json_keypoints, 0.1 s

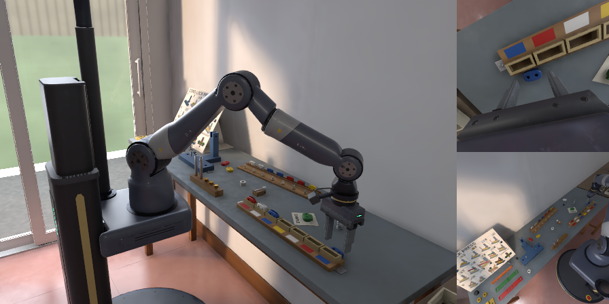R 403 -473 42, -1 0 -100, 9 100 0, 60. Base. Camera -295 -988 570, 52 79 -32, 84 -54 2
{"arm": {"points": [403.5, -472.9, 161.8, 399.3, -512.4, 41.7, 406.6, -433.0, 41.8]}, "base": [0.0, 0.0, 0.000]}

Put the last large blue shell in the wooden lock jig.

{"arm": {"points": [404.0, -473.5, 145.0, 399.7, -513.0, 24.9, 407.1, -433.6, 25.0]}, "base": [0.0, -0.1, 0.000]}
